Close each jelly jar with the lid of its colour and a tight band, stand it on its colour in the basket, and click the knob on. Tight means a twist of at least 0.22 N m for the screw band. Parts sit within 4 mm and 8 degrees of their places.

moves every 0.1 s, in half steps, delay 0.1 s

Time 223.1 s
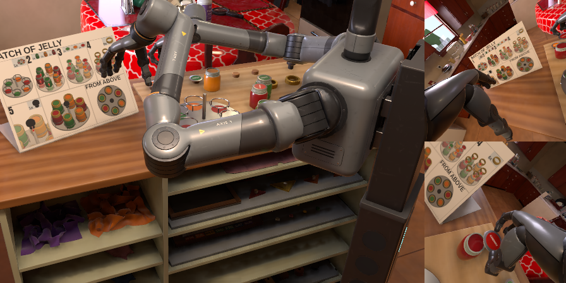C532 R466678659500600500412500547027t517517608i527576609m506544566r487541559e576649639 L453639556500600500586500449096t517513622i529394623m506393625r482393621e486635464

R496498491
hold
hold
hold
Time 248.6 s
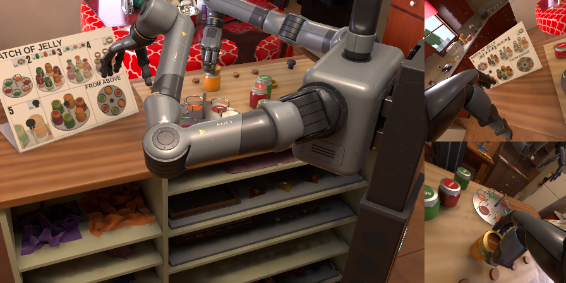C532 R509684678500600500477500403050t517516624i527583625m506582624r486542557e573634642 L453639556500600500586500449096t517513622i529394623m506393625r482393621e486635464

R503512501499514498500
R501516502499534498500
R501516502500562500500
R503512503500584500500e627546534
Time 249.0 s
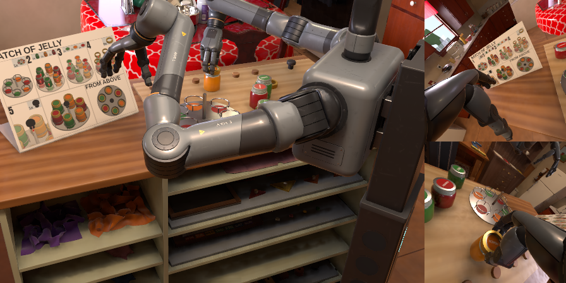C532 R509684678500600500466500406050t517516624i527583625m506582624r486542557e578637644 L453639555500600500586500449096t517513622i529394623m506393625r482393621e486635464

R505506502501594502500
R504506500501600502500
R504504499501600502500
R503504497501600502500
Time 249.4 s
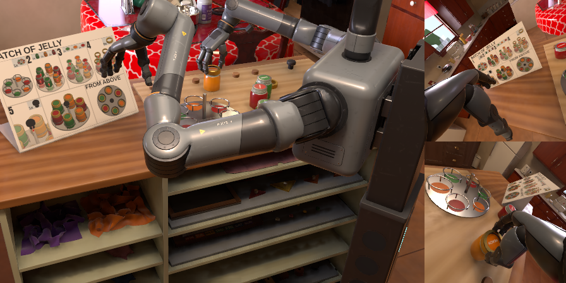C532 R509685678501600500410501457050t517516624i527583625m506582624r486542557e610645650 L453639556500600500586500449096t517513622i529394623m506393625r482393621e486635464

R501504497499598503500
R500504496499594503500
R499504496501594502500
R498504494501598502500
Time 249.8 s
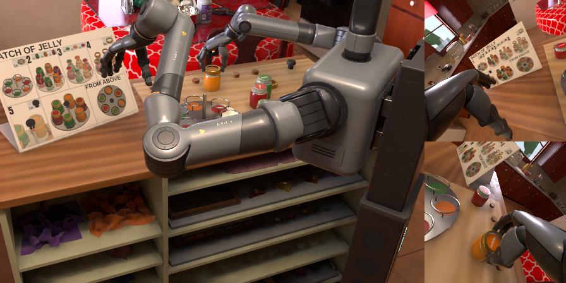C532 R510685678501600499402501520050t516516624i527583625m506582624r486542557e619645650 L453639556500600500586500449096t517513622i529394623m506393625r482393621e486635464

R498504494501600502500
R496504495503600501500
R494504496502600499500
R495502498500600500500e418524487
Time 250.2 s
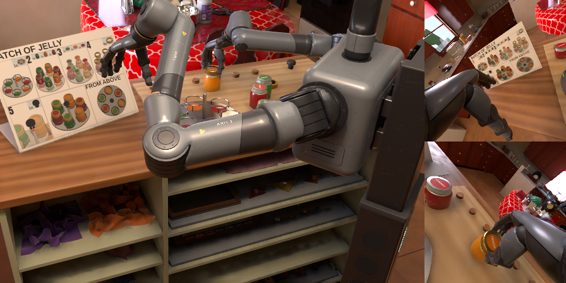C532 R510686677500600499449500586050t516516623i527583625m506583624r486542557e610653647 L454639556500600500586500449096t517513622i529394623m506393625r482393621e486635464

R495502498500600500500
R496502500502600499500
R497502499502590499500
R497502497501576497500e429474489
